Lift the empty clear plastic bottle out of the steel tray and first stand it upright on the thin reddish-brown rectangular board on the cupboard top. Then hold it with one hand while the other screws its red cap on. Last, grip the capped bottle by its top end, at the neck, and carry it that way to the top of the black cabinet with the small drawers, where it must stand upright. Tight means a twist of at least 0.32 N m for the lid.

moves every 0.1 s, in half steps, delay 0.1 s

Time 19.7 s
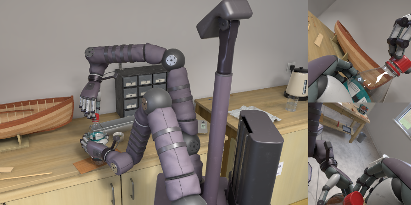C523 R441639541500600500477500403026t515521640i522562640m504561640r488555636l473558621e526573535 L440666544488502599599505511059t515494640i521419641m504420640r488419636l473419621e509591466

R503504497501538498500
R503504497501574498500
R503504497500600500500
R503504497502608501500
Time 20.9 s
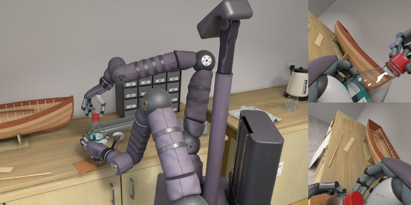C523 R440639541501600500402501521026t515521640i522562640m505561640r488555636l473558621e559574539 L440666544488501599599505511059t515494640i521420641m504420640r487419636l473419621e509591466

R499504496500608500500
R499504497500612500500
R499504497502616501500
R499504497502616501500
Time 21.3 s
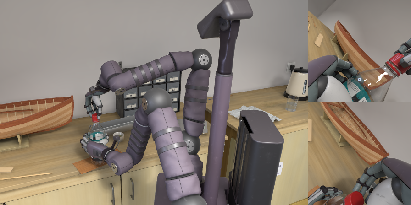C523 R440639541500600499436501576026t515521640i522562640m504561640r488555636l473558621e551572535 L440666544488501599599505512059t515494640i521420641m504420640r487420636l473419621e509591466

R499504497502614501500
R499504497502586501500t505538487m500487495
hold
R501502496501518498500
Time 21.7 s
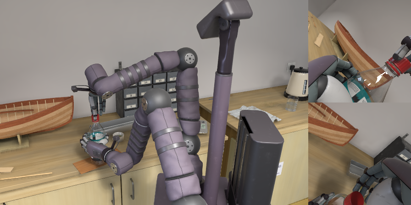C523 R440639541499600500483500599026t515521640i522562640m504561640r488555636l473558621e537572535 L440666544488501599599505512059t516494640i521419641m504420640r487419636l473419621e509591466

hold
hold
hold
Rt503524494i498485495m500492497 Lt500483499i500508499l500502500
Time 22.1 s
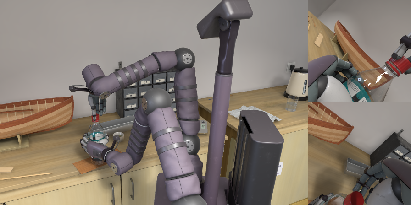C523 R440639541500600500486500599026t516521640i522562640m504561640r488555636l473558621e536572535 L440666544488502599599505511059t515494640i521419641m504420640r487419636l473419621e509591466

Rt500504499i500497499m500499499
Rt500498500i500502500m500502500r500502500l500502500
Rt500496500i501503500m500504500r500504500l500504500
Rt500492500i500507500m500508501r500511500l500512500
